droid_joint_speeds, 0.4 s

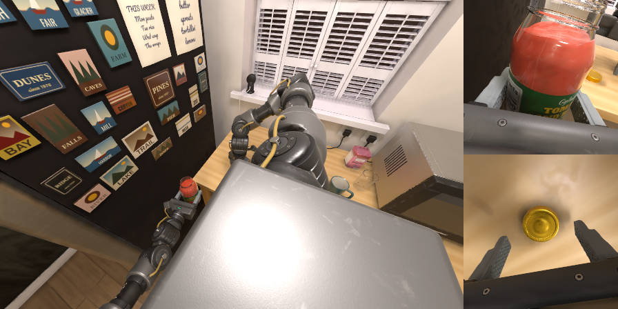R joints 56 86 -97 111 -52 -16 -139, 278 -544 53, 0 0 -100, -93 37 0, 90. L joints 41 -12 -103 54 16 9 -130, 419 -319 78, 19 -97 -13, -98 -19 0, 74. Torso joints 934. Camera 86 -72 729, 30 -61 -73, -90 -44 0

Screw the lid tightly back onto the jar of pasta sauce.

[-0.09, -0.08, -0.05, -0.11, 0.14, -0.01, -0.05, 0.32, 0.00, 0.00, 0.00, 0.00, 0.00, 0.00, 0.00, 0.42, 0.000]
